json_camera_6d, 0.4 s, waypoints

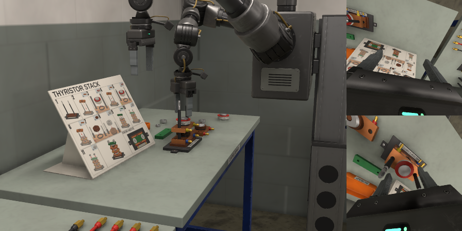R 38 -16 1686, 1 97 22, 52 18 -83, 70. L -95 -143 1368, 1 98 22, -32 21 -92, 110. Base. Camera 487, 0 -98 -22
{"right": {"position": [0.038, -0.016, 1.686], "rotation": [0.853, -0.125, 0.506, 0.522, 0.184, -0.833], "gripper": 0.070}, "left": {"position": [-0.095, -0.143, 1.368], "rotation": [0.948, 0.065, -0.312, -0.319, 0.209, -0.924], "gripper": 0.110}, "base": [0.000, 0.000, 0.000]}

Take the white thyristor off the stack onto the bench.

{"right": {"position": [0.038, 0.017, 1.693], "rotation": [0.852, -0.121, 0.509, 0.523, 0.186, -0.832], "gripper": 0.070}, "left": {"position": [-0.095, -0.143, 1.367], "rotation": [0.948, 0.065, -0.312, -0.319, 0.209, -0.924], "gripper": 0.110}, "base": [0.000, 0.000, 0.000]}
